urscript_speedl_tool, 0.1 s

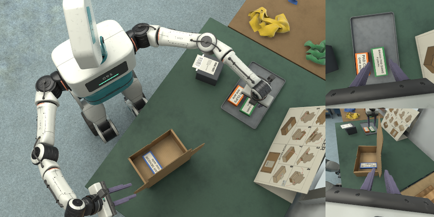R -145 1319 115, 63 72 30, 42 2 -91, 34. L 420 1484 556, 12 98 17, 84 0 -55, 67. Base. Camera 2346, -1 94 33, 100 1 0

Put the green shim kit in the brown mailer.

speedl(in_tool([0.000, 0.000, 0.000, 0.00, 0.00, 0.00]), a=5) # right
rq_move(187) # right
speedl(in_tool([-0.024, -0.006, 0.107, 0.03, -0.03, 0.00]), a=5) # left
rq_move(127) # left
set_base([0.000, 0.000, 0.00])
